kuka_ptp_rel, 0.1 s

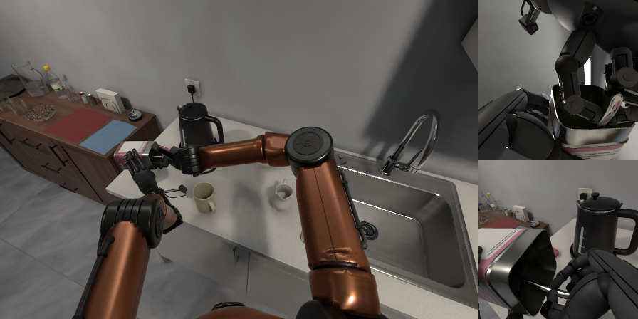R joints 24 70 52 92 47 -38 -36, 650 13 202, 28 72 -64, 86 -49 -16, 0, tips 14 27 90, 16 43 92, 6 37 57, -9 35 51. L joints -19 92 -22 70 31 -111 4, 658 73 237, 98 15 12, 15 -20 -97, 69, tips 12 7 104, 18 -74 106, 3 -75 106, -10 -73 102. Torso joints 298. Camera 56 -30 778, 64 -26 -72, -37 -93 0

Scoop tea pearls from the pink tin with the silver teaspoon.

R: PTP_REL {A1 2.21, A2 2.12, A3 1.73, A4 0.75, A5 -5.27, A6 0.76, A7 3.05}
R: GRIP(0.5)
L: GRIP(53.5)
